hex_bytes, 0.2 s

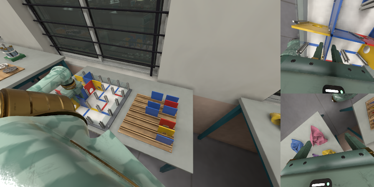R 529 131 -95, 0 100 0, -76 0 65, 110. L -408 506 408, 0 100 0, 35 0 94, 28. Base. Head 41 48. Camera 592, 0 74 67, 100 0 0

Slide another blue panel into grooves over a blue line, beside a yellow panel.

80080080080080080000080080769C800800800BE9800800800800800
